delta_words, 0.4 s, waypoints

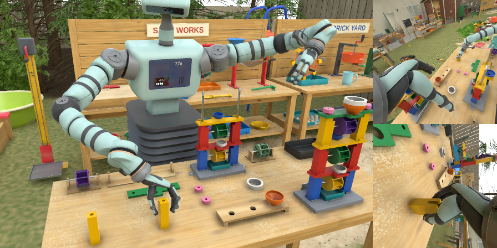R -61 537 684, 15 89 -43, 95 -1 31, 36, tips 13 15 104, 18 63 105, 4 64 106. L 372 212 999, -49 87 10, 21 0 98, 81, tips 13 10 103, 18 -89 104, 3 -90 105. Base. Camera 594, 0 37 93, 100 -1 0

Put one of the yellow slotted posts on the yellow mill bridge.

R near 1 close 10t500505500i500495500m500494499 L right 0 B500500500
